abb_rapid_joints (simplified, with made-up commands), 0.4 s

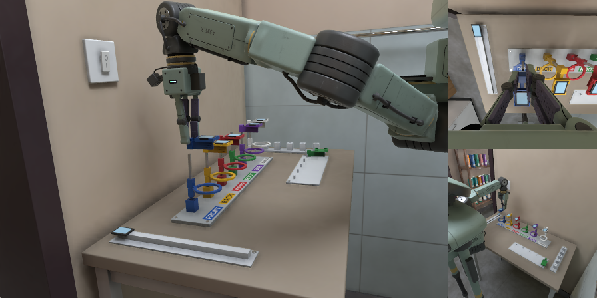R joints -69 110 74 85 71 107 -25, 705 208 191, 0 0 -100, 6 -100 0, 13. Torso joints 610. Base. Camera 313 834 324, 42 -88 -22, -90 -42 -5
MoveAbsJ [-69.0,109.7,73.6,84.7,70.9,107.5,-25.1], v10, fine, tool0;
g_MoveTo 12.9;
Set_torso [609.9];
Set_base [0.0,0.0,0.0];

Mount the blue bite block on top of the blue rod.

MoveAbsJ [-68.7,108.7,74.8,85.1,71.8,106.3,-25.8], v40, fine, tool0;
g_MoveTo 0.3;
Set_base [-0.1,-0.2,0.0];
